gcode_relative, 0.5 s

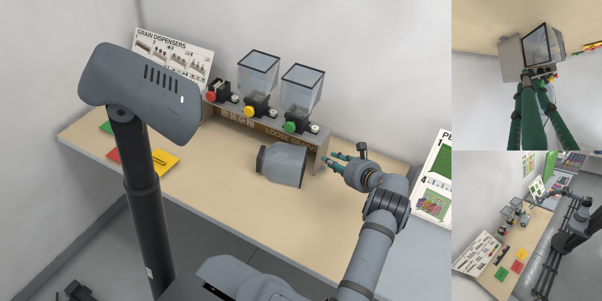R 697 102 156, 48 76 -44, -83 23 -51, 30. Base. Camera -333 -166 1164, 60 41 -69, 56 -83 -1

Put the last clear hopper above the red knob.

G91 G1 X-1.9 Y28.3 Z-24.9 A14.4 B-5.7 C11.0 S30.1
